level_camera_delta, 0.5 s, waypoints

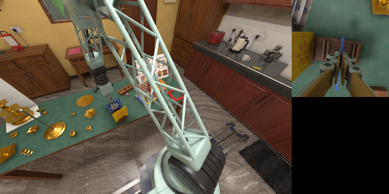R -304 676 532, 0 100 0, -64 0 77, 3. Camera 1585, 0 75 66, 100 0 0

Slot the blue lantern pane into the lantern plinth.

R513442506501492501497
